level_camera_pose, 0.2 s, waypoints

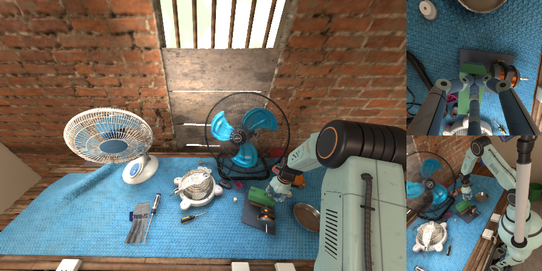R 387 713 392, 0 100 -1, -69 0 -72, 1, tips 0 -9 145, 6 6 145, -6 4 144. Base. Camera 1569, 0 60 80, 100 0 0
R597678348500600499431500428001t500500500i500500500m500500500 B500500500

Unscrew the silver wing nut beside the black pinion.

R597678348500600500413500451027t500487501i514506501m486507502 B499500500
